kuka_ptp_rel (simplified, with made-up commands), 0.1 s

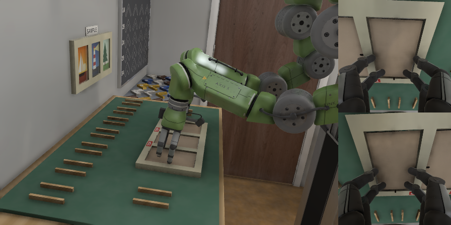R joints -7 -36 79 68 46 -129 -36, 451 -159 48, 14 0 -99, 2 100 0, 64, tips 18 -43 147, 18 37 146, -18 30 146, -18 -29 146. L joints -17 -39 93 50 38 -119 -34, 456 92 48, 14 0 -99, 1 100 0, 82, tips 18 48 147, 18 -50 146, -18 -30 145, -18 28 145. Torso joints 751. Base. Camera 352 924 489, 12 -93 -35, -99 -15 7

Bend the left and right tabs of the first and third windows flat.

R: GRIP(50.4)
R: SET_thumb({thumb_x 0.0, thumb_y 1.2, thumb_z 0.0})
R: SET_index({index_x 0.0, index_y 2.1, index_z 0.0})
R: SET_middle({middle_x 0.0, middle_y 4.5, middle_z 0.5})
R: SET_ring({ring_x 0.0, ring_y -5.5, ring_z 0.1})
L: GRIP(63.0)
L: SET_thumb({thumb_x 0.0, thumb_y -1.8, thumb_z 0.0})
L: SET_index({index_x 0.0, index_y 1.7, index_z -0.1})
L: SET_middle({middle_x 0.0, middle_y 2.4, middle_z 0.0})
L: SET_ring({ring_x 0.0, ring_y -1.5, ring_z 0.2})
